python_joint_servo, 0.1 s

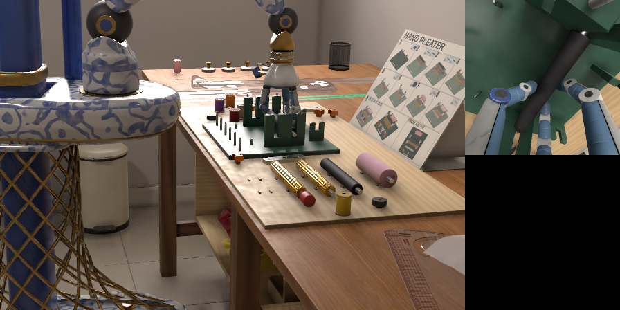R joints 2 33 2 113 -7 33 -5, 486 -12 856, 1 -5 -100, 98 19 0, 34, tips 0 -17 149, 23 17 151, -23 19 153. Torso joints 535. Base. Camera 325 -1908 1338, 2 96 -29, 100 -2 2
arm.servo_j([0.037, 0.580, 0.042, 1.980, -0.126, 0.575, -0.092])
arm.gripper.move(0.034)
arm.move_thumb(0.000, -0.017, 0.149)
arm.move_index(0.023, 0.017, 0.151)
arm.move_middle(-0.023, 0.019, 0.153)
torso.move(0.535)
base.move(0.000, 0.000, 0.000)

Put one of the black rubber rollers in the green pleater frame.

arm.servo_j([0.037, 0.580, 0.042, 1.981, -0.126, 0.573, -0.092])
arm.gripper.move(0.020)
arm.move_thumb(0.000, -0.006, 0.144)
arm.move_index(0.016, 0.009, 0.148)
arm.move_middle(-0.018, 0.012, 0.151)
